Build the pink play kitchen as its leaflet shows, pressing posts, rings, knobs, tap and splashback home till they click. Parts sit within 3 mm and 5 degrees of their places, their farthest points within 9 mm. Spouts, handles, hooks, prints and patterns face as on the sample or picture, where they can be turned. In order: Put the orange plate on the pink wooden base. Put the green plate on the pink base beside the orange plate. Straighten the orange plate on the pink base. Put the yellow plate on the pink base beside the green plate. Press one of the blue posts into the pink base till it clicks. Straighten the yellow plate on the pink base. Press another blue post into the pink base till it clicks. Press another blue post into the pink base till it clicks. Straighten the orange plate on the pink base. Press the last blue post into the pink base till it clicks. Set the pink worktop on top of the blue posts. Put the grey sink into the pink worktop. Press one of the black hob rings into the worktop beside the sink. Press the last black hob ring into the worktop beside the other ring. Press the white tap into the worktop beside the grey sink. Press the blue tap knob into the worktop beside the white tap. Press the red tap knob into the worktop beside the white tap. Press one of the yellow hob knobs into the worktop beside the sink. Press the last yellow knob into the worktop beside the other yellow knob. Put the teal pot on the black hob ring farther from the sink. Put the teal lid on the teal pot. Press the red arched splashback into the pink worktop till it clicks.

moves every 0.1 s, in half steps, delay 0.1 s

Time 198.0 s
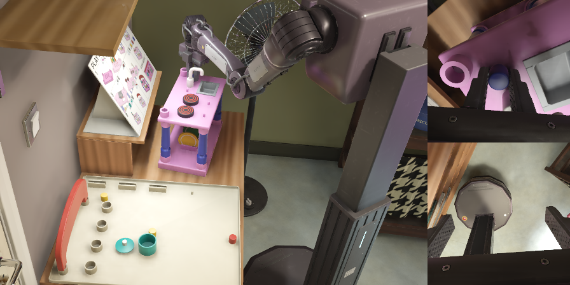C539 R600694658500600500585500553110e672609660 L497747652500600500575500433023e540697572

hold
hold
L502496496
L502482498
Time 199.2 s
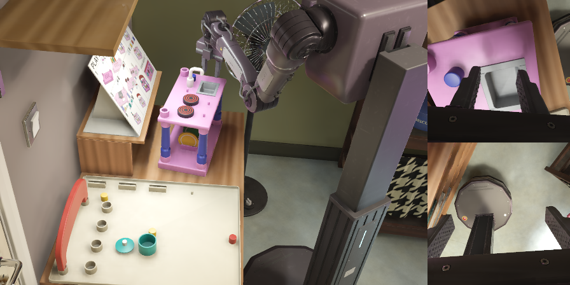C539 R600693657500600500585500553110e673609660 L516739648500600507589503454042e551705563

L578534436510472495500
L567540427508478497500
L556544420508482497500
L548548415508482497500
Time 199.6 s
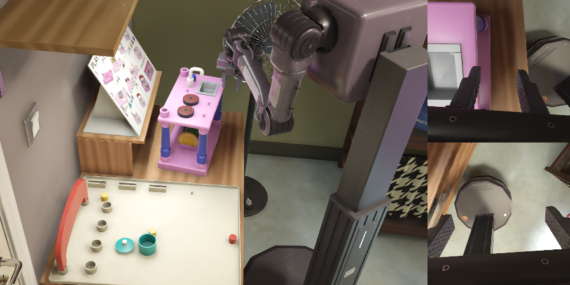C539 R600693657500600500585500553110e672609660 L534746635500599514596503474042e561711543

L541550411506484497500
L535552410506486497500
L531552408504488498500
L525552407502488498500
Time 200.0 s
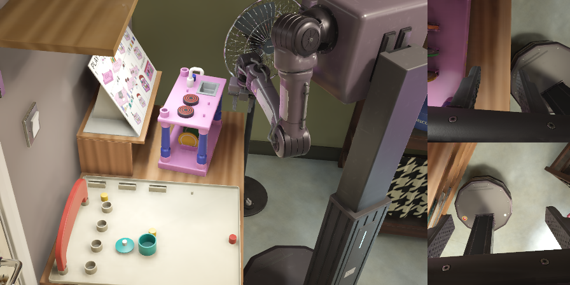C539 R600693657500600500585500553110e672609660 L544757616500598519599502486042e570710518

L519550406502488498500e557462424
L514550402502488498500e568456437
L512550402500488498500e573450450
L508548401498486500500e573448465
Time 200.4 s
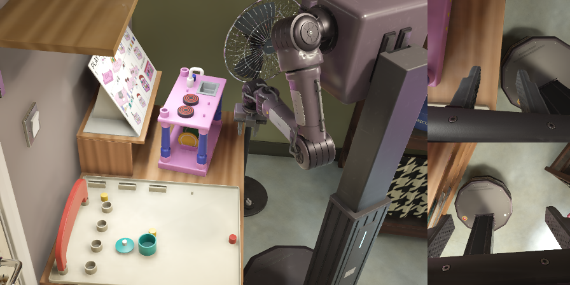C539 R600693657500600500585500553110e672609660 L548768595500598521600501496042e582701500

L502546397496486498500e574448478
L498542396496484498500e558454482
L494540396498484498500e538460478
L492536396500484496500e520466476
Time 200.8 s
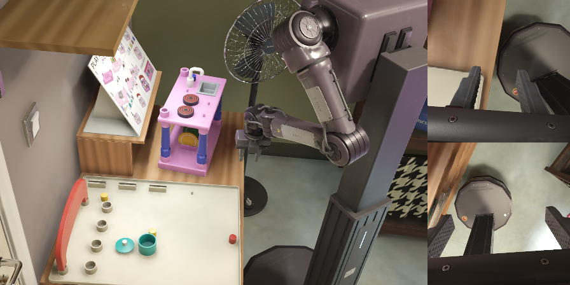C539 R600693657500600500585500553110e672609660 L549777575499598519600500505042e598689494

L489532395500482496500e514470480
L487530393504480496500e504474476
L485526395508478495500e500476476
L483520395510478497500
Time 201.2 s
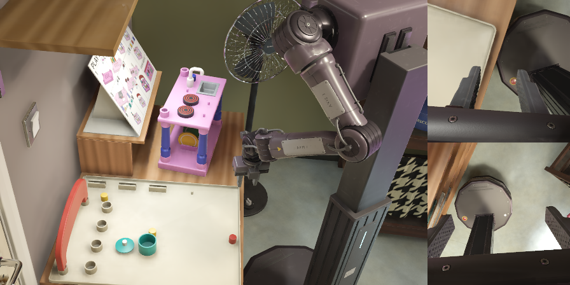C539 R600693657500600500585500553110e672609660 L547786550499598519598497521042e602682489

L481514395512476499500
L479510394510474503500e511480491
L477508394507474507500e518484502
L478506398503476510500e514486503
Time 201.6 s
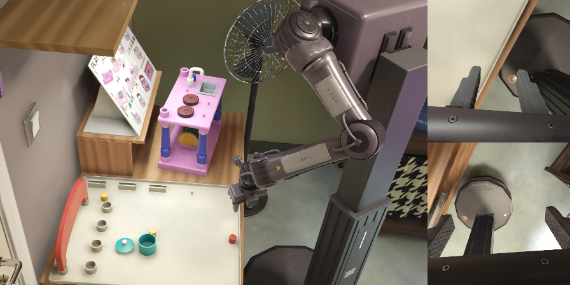C539 R600693657500600500585500553110e672609661 L542789527495596527592494538042e603677485

L481502407499478508500
L485500429499482506500
L489500455498488504500
L496500478498494502500
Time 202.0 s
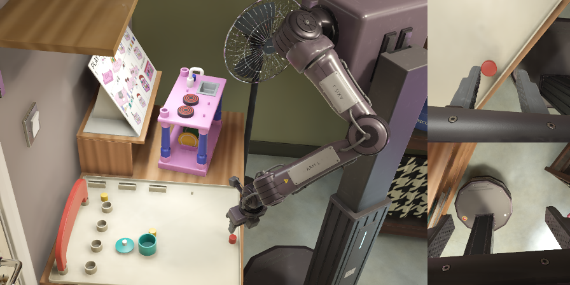C539 R600693657500600500585500553110e672609661 L538790507485595526585499553042e605674485

hold
L502500498
hold
hold
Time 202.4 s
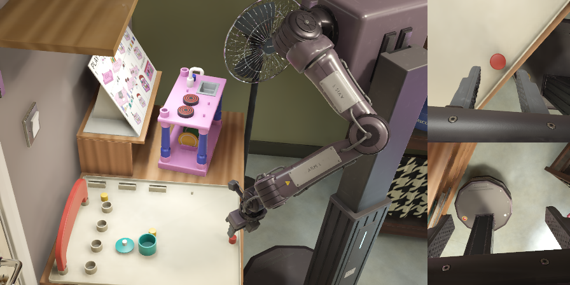C539 R600693657500600500585500553110e672609661 L537790505484595525583500555042e605674485

hold
L500500500
L500502502
hold
hold
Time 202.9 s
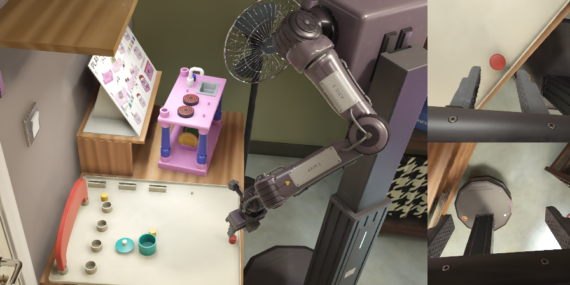C539 R600693657500600500585500553110e672609661 L538790505484596525583500555042e605674485

hold
L498512500
L494528505
L491542509
L491548511
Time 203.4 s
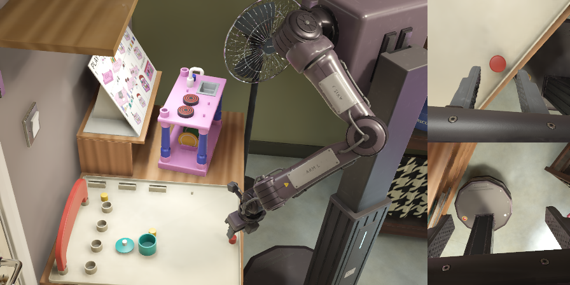C539 R600693657500600500585500553110e672609661 L537793505484596525583500555042e604676486

L493538509
L496524504
L500512502
L500510502500500500469
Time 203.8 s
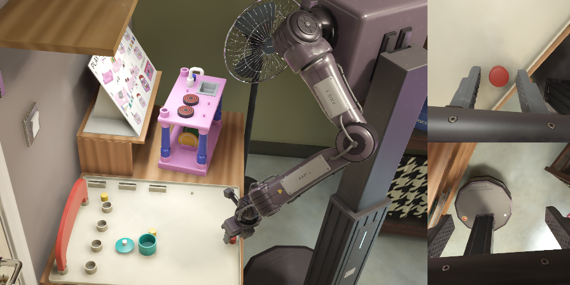C539 R600693657500600500585500553110e672609661 L535801507484596525584500555043e600681487

hold
hold
hold
hold
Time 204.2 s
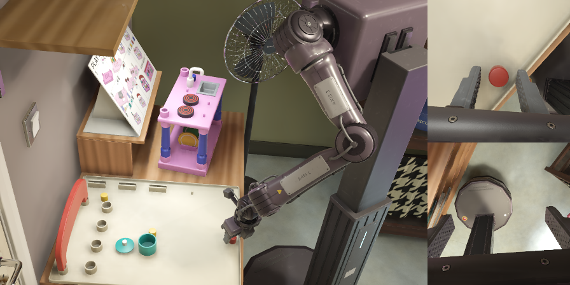C539 R600693657500600500585500553110e672609661 L536801508485596525584498555036e599681486

hold
hold
hold
L498502496500500500500
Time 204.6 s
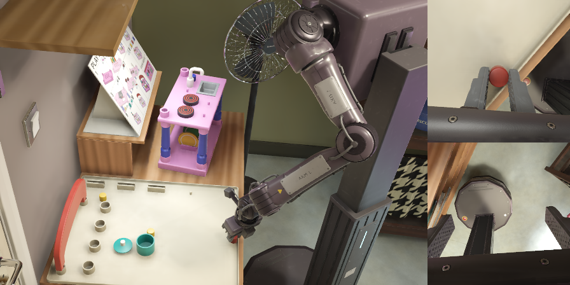C539 R601693658500600500585500553110e672609661 L536801508485596525584499555022e599681487

hold
hold
hold
L500500498500500500500
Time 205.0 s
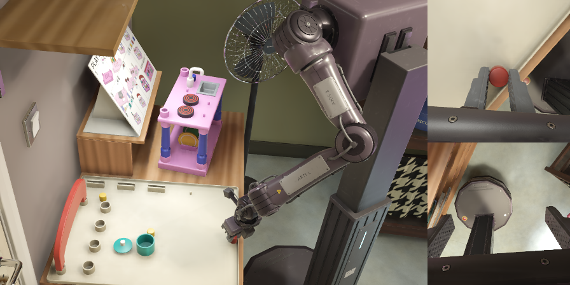C539 R600693657500600500585500553110e672609661 L536801508486596525584498555022e599681486

hold
hold
hold
L502500500500500500520
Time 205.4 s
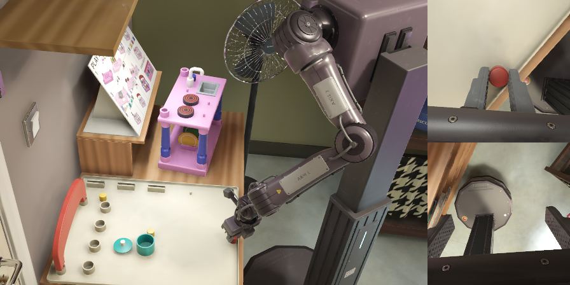C539 R600693657500600500585500553110e672609661 L536801508486596525584498554022e599681486

hold
hold
hold
hold
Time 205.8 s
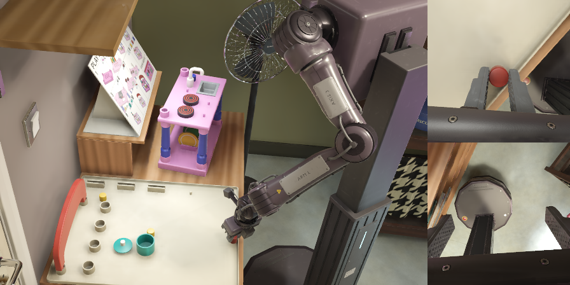C539 R600693657500600500585500553110e672609661 L536801508486596525584498554022e599681486

hold
hold
L500500498
L500498498
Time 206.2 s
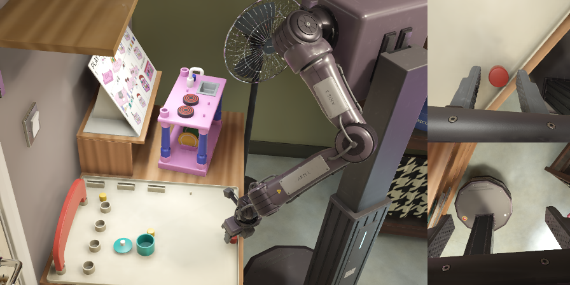C539 R600693657500600500585500553110e672609661 L536801508486596525584498554042e600681486

L499492494498498504500
L501484492
L505470489
L507460487
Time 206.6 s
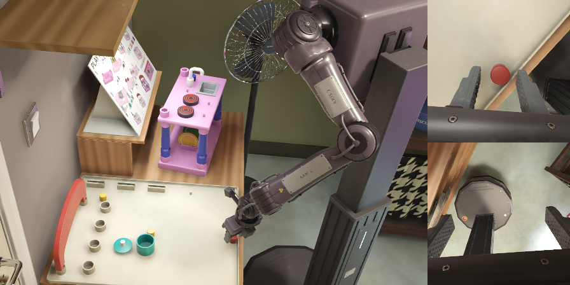C539 R600693657500600500585500553110e672609661 L536799507484596524583500555042e601680487

L507464487
L505476491
L504488496
hold
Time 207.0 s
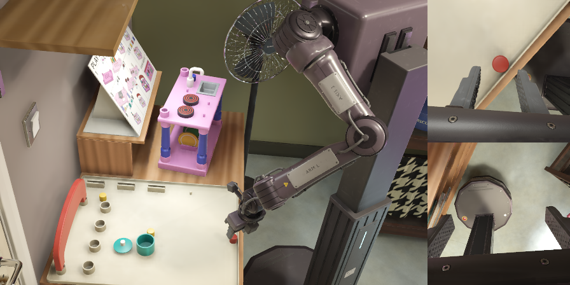C539 R600693657500600500585500553110e672609661 L537792505484596524583500555042e604675485

hold
L498512502
L497526506500502500500
L495538511
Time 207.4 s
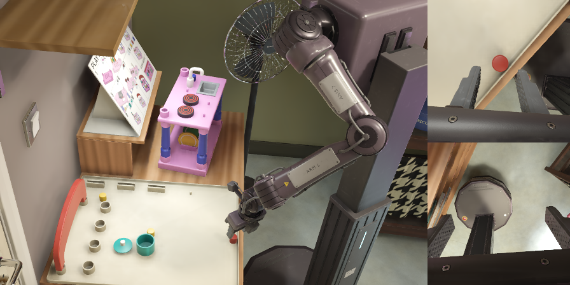C539 R600693657500600500585500553110e672609661 L537792505484596524583500555042e604675485

L493544511
L495536511
L497522506
L500510500
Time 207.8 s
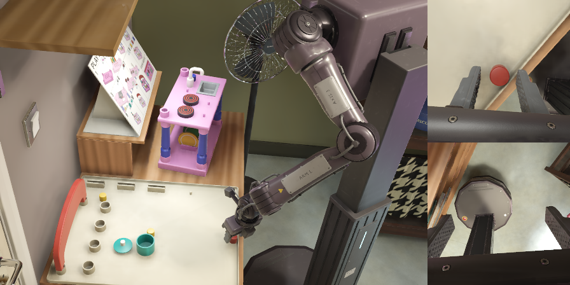C539 R600693657500600500585500553110e672609661 L536800508484596524584500555042e600681486

L500506500
L500506500500500502470
hold
L500506500500500500500
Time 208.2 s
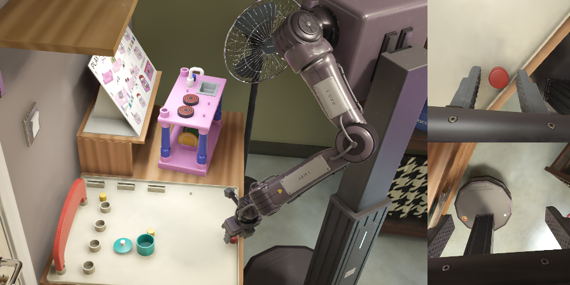C539 R601693657500600500585500553110e672609661 L536801508484596525584500554042e600681487

hold
hold
hold
hold
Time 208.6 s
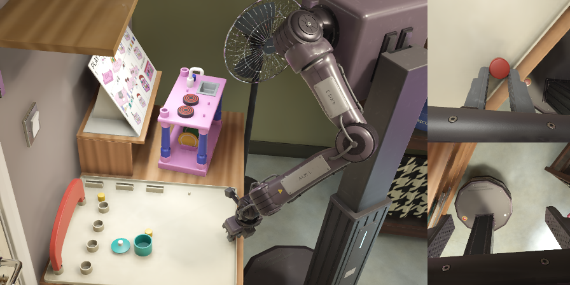C539 R601693658500600500585500553110e672609661 L536801509484596525584499554022e600681487

hold
hold
hold
hold
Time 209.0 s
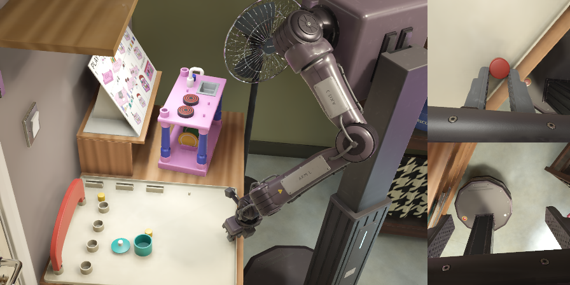C539 R601693657500600500585500553110e672609661 L536801509484595525584499554022e600681487

hold
hold
hold
L496494498
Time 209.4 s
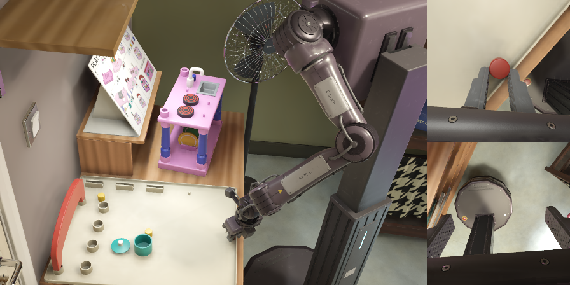C539 R601693658500600500585500553110e672609661 L536801509484595525584499554022e600681487

L496482504500504500500
L499472526504512498500
L503468548504522496500
L505466574503528494500
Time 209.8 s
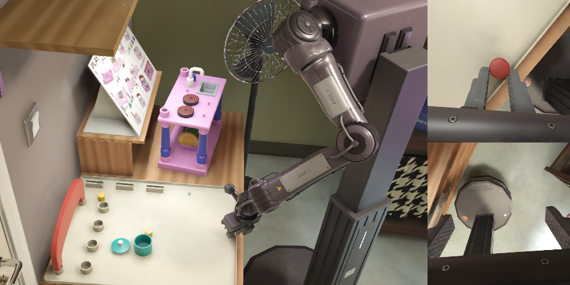C539 R600693657500600500585500553110e672609661 L535798511486595527586499551022e600680486

L509462592503532494500e486508497
L514458599499532494500
L518458599496526496500
L522456594494518499500
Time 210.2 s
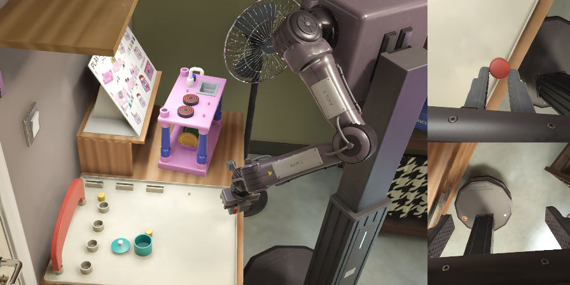C539 R600693657500600500585500553110e672609661 L537790530497596529595494530022e598681485

L523454592496510502500
L527450592499502506500
L531446591501496508500
L529444590505492508500e505488491
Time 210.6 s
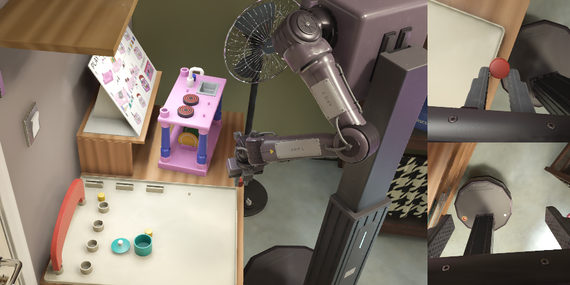C539 R600693657500600500585500553110e672609661 L542779551498596526598496521022e601681488

L525444588507488507500e488496483
L519442589509488505500e486510497
L511440589508486503500
L499442591506488501500
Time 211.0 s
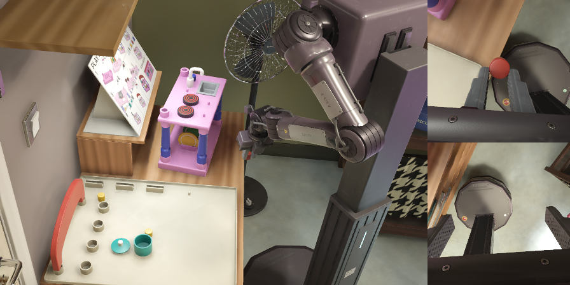C539 R600693657500600500585500553110e672609660 L548767572491595530596500529022e601680486

L487444590504490500500
L473446587500496500500
L458450583496500498500
L443456576494504499500
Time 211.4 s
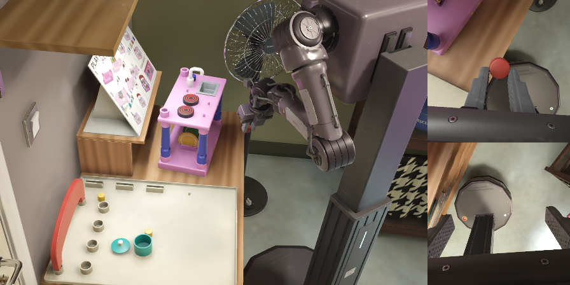C539 R601693657500600500585500553110e672609661 L546754592488594532594500535022e584695492

L435458573494506499500
L429462569496510498500
L424466566496514496500
L422470562496514498500
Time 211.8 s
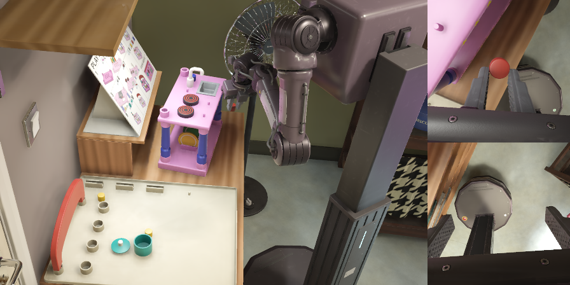C539 R600693657500600500585500553110e672609660 L534746607490596528595500531022e567709512

L415474559498514498500
L409478555500516500500
L409482551502518500500
L410486543504516502500
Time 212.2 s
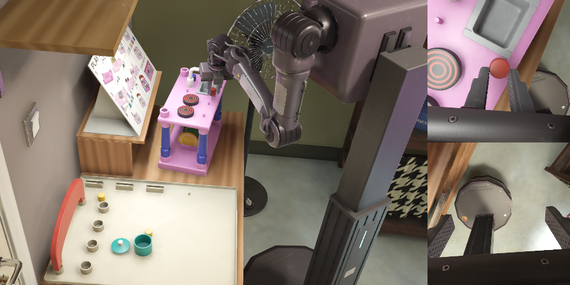C539 R600693658500600500585500553110e672609660 L513740623496596526598499518022e563712537

L419488538504516504500
L438490526504512504500
L459494514502506504500
L482498504502502502500
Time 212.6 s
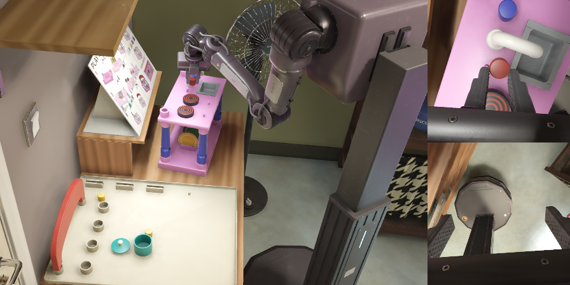C539 R600693658500600500585500553110e672609660 L496737632499596529600499506022e557709554

L496498498
hold
hold
L501498492498500500500
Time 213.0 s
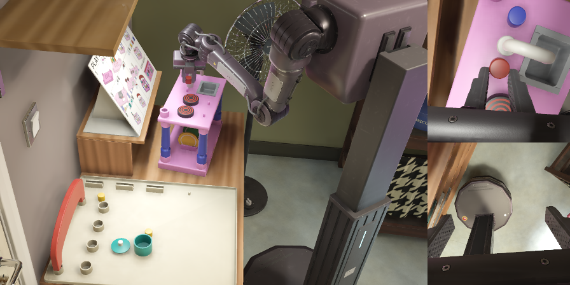C539 R600693657500600500585500553110e672609660 L493737633499595530600500505022e557708556

L500498484
L500500482
L500502484502500500500
hold
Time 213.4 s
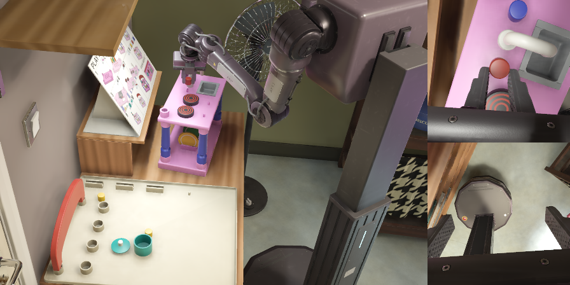C539 R600693657500600500585500553110e672609660 L493737631498596529600500505022e557708554

hold
L500498498
hold
hold
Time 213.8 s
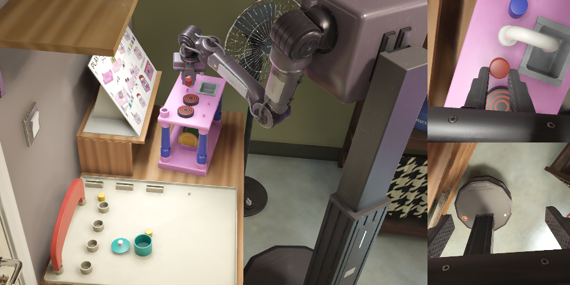C539 R600693657500600500585500553110e672609660 L493737630499595530600500505022e558709554

hold
hold
L502498498
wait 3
L500510496
L500522496
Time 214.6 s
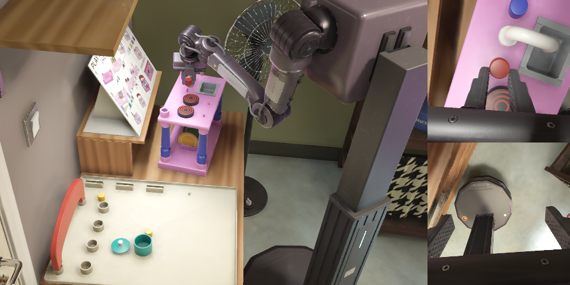C539 R600693657500600500585500553110e672609660 L493737630499595530600500505022e558709554

L500528496
L500528498
L500522498
L502514498
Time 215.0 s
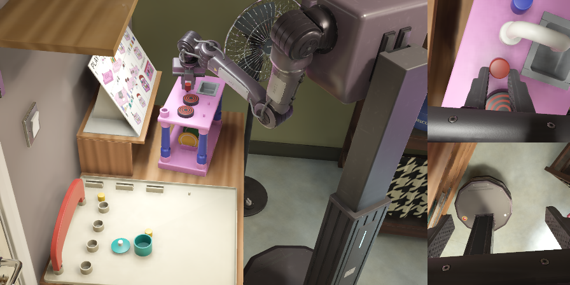C539 R600693657500600500585500553110e672609660 L493743630499596530600500505022e560709554

L502514496
L502518496
L502524496
L504530496
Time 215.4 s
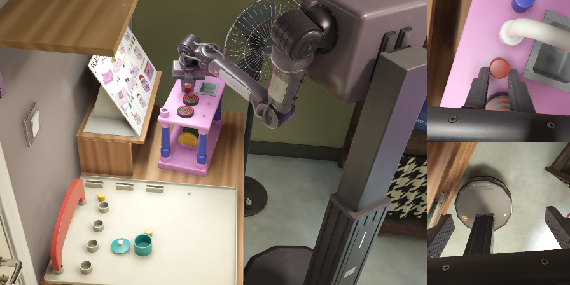C539 R601693657500600500585500553110e672609660 L493745630498595531600501505022e561708555

L502530496
hold
hold
L504514496
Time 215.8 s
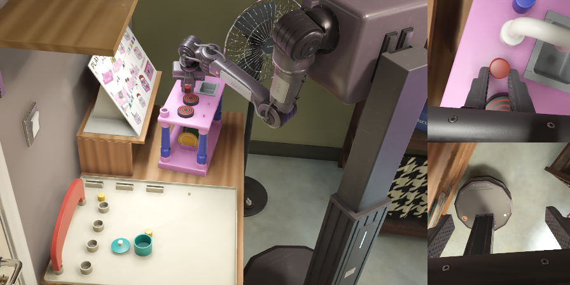C539 R601693657500600500585500553110e672609661 L493745630497595532600501505022e562708555

L504502496494502497513
L504498496
L504498496498500498500
hold
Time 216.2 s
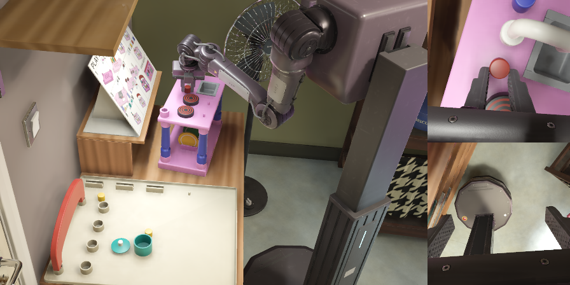C539 R600693658500600500585500553110e672609660 L493745630498595530600500505022e561709554

hold
hold
L498496498
L498484498
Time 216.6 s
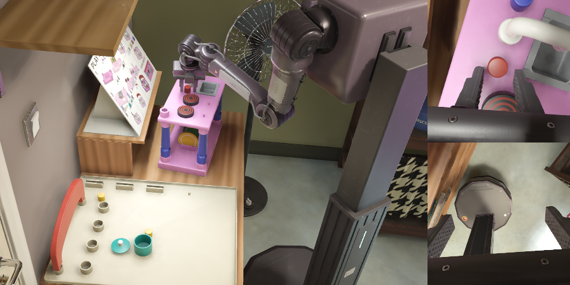C539 R600693657500600500585500553110e672609660 L493745630499595530600500505035e561709554

L500470496500500500507
L494470482500496500500
L486476463500490500500
L473482434498482498500
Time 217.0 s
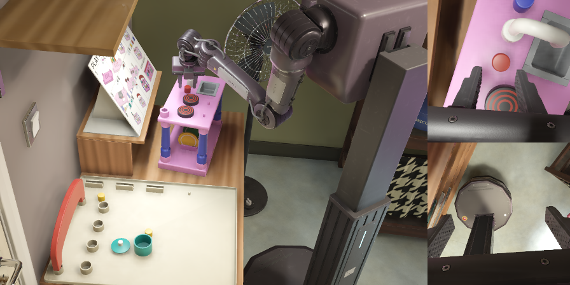C539 R600693658500600500585500553110e672609660 L492740627498596529600500507042e559709554

L461484413498476498500
L454490402498474498500
L450496401498472498500
L448502401500472498500e492504479
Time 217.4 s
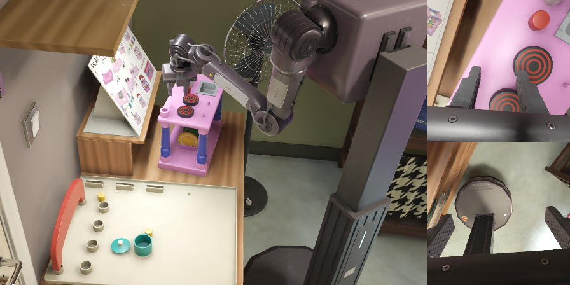C539 R600693657500600500585500553110e672609660 L483737608494596527597499525042e559710548

L448506403500472500500e490502485
L446512405500472500500
L442520407500470502500
L439530412500470502500
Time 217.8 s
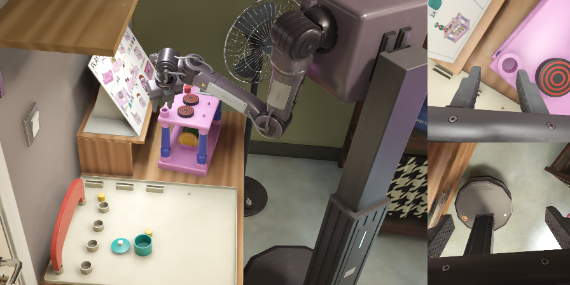C539 R600693657500600500585500553110e672609660 L471739587489596526589498546042e559711545

L435538416500472502500
L434544422498474502500
L434550426498476502500
L433554430500480502500
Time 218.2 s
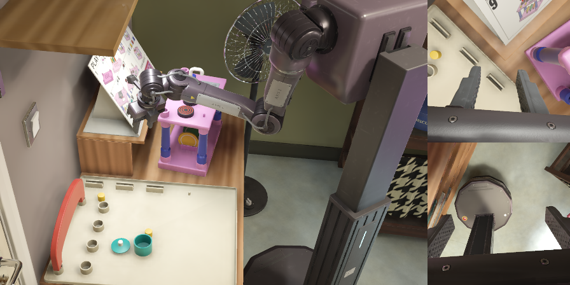C539 R600693657500600500585500553110e672609660 L458747571483596523579499562042e555710548

L433556432500484502500
L435558434498488502500
L435560436498490502500
L438558442500494502500
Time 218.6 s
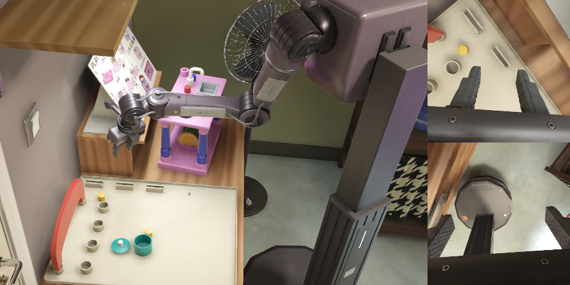C539 R600693657500600500585500553110e672609660 L442761555480596521570499572042e544707552

L444550447500496502500
L460536460
L475522474498498502500
L491508489
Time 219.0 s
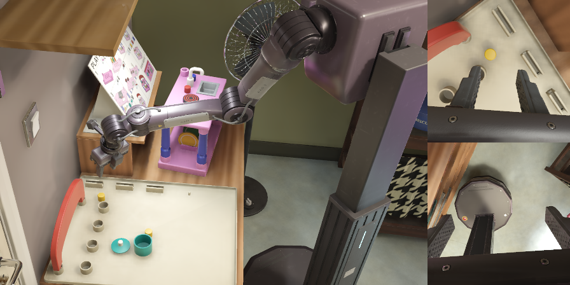C539 R600693657500600500585500553110e672609660 L431772545479596521567499574042e531703550

L500500496
hold
hold
L502498500
